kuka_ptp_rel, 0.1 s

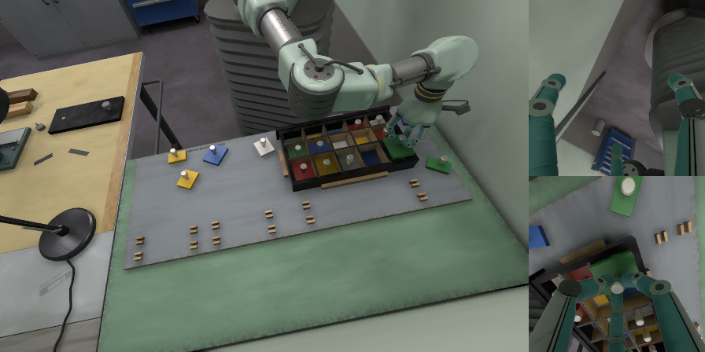R joints 77 55 -83 97 -133 107 -60, 502 -345 106, 0 -2 -100, -38 -92 2, 14, tips 0 -14 146, 13 7 147, -14 8 146. L joints 158 12 -131 131 -60 85 -41, 264 158 353, -12 39 -91, 4 -92 -39, 142, tips 0 82 147, 71 -41 147, -71 -41 147. Torso joints 384. Base. Camera 347 -878 679, -26 45 -85, 93 34 -11

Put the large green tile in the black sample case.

R: PTP_REL {A1 -0.26, A2 -0.08, A3 -0.01, A4 -0.13, A5 -0.04, A6 -0.30, A7 0.11}
R: GRIP(0.3)
